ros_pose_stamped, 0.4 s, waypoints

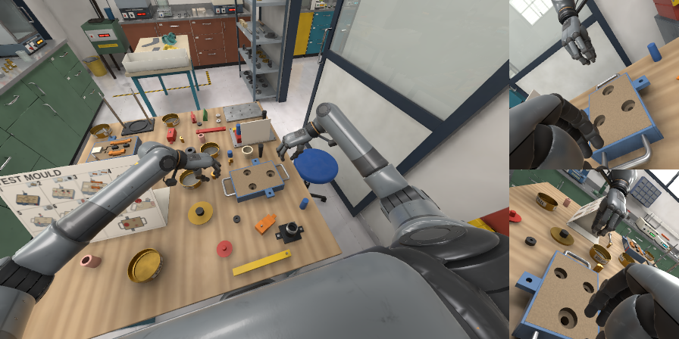R 552 -292 993, 1 14 -99, 21 97 14, 25, tips 17 26 124, 25 68 125, 6 68 124, -13 40 66. L 543 35 990, 2 -13 -99, -27 95 -13, 20, tips 17 -30 122, 25 -66 124, 6 -66 124, -13 -40 66. Base. Head -16 52. Camera 123 -21 1529, 59 -17 -79, -28 -96 0
right_pose: {position: {x: 0.5523, y: -0.2915, z: 0.9928}, orientation: {x: -0.105, y: -0.992, z: -0.068, w: 0.001}}
right_gripper: {position: 0.0248}
right_thumb: {thumb_x: 0.0165, thumb_y: 0.0264, thumb_z: 0.1236}
right_index: {index_x: 0.0254, index_y: 0.0678, index_z: 0.1249}
right_middle: {middle_x: 0.0056, middle_y: 0.0677, middle_z: 0.1244}
right_ring: {ring_x: -0.0131, ring_y: 0.0404, ring_z: 0.0665}
left_pose: {position: {x: 0.5430, y: 0.0354, z: 0.9902}, orientation: {x: 0.136, y: -0.988, z: 0.066, w: 0.000}}
left_gripper: {position: 0.0197}
left_thumb: {thumb_x: 0.0171, thumb_y: -0.0298, thumb_z: 0.1224}
left_index: {index_x: 0.0253, index_y: -0.0663, index_z: 0.1240}
left_middle: {middle_x: 0.0056, middle_y: -0.0657, middle_z: 0.1240}
left_ring: {ring_x: -0.0131, ring_y: -0.0402, ring_z: 0.0659}
base: {forward: 0.0000, left: 0.0000, turn_left: 0.000}
head: {pan: -0.279, tilt: 0.904}

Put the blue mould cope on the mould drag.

right_pose: {position: {x: 0.5637, y: -0.3084, z: 0.9442}, orientation: {x: 0.023, y: -0.996, z: -0.081, w: 0.001}}
right_gripper: {position: 0.0257}
right_thumb: {thumb_x: 0.0165, thumb_y: 0.0266, thumb_z: 0.1235}
right_index: {index_x: 0.0252, index_y: 0.0679, index_z: 0.1248}
right_middle: {middle_x: 0.0056, middle_y: 0.0677, middle_z: 0.1243}
right_ring: {ring_x: -0.0132, ring_y: 0.0404, ring_z: 0.0666}
left_pose: {position: {x: 0.5508, y: -0.0003, z: 0.9445}, orientation: {x: 0.032, y: -0.996, z: 0.078, w: -0.002}}
left_gripper: {position: 0.0240}
left_thumb: {thumb_x: 0.0172, thumb_y: -0.0262, thumb_z: 0.1230}
left_index: {index_x: 0.0254, index_y: -0.0670, index_z: 0.1245}
left_middle: {middle_x: 0.0056, middle_y: -0.0672, middle_z: 0.1254}
left_ring: {ring_x: -0.0131, ring_y: -0.0405, ring_z: 0.0673}
